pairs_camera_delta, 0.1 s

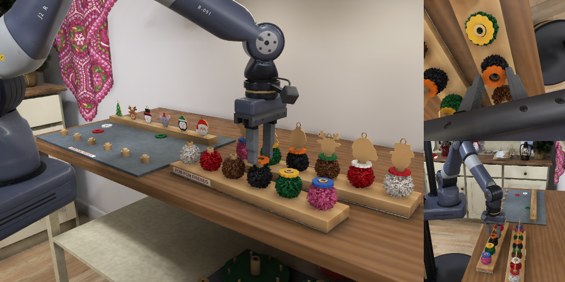R 99 28 773, 2 96 29, -71 22 -67, 38. Base. Camera 348, -3 -96 -29

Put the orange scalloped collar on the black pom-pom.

position x=-1 y=+5 z=+1 rotation rx=+0.0 ry=+0.0 rz=+0.1 grip=-5 | base forward=+0 left=+0 turn_left=+0.0
